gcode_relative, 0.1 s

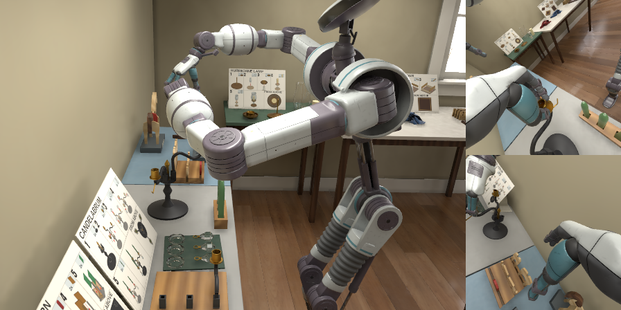R 623 -489 1171, -1 0 -100, 85 53 0, 119, tips 21 -14 152, 30 130 154, 6 130 154. L 552 -161 1053, -4 4 -100, 46 89 2, 18, tips 21 -38 152, 34 -75 154, 9 -76 154. Base. Camera 564 1438 1653, -8 -92 -37, -100 7 4

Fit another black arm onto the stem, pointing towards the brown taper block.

T2 G91 G1 X-0.5 Y1.5 Z-3.4 A-0.8 B-0.8 C0.0 S3.1
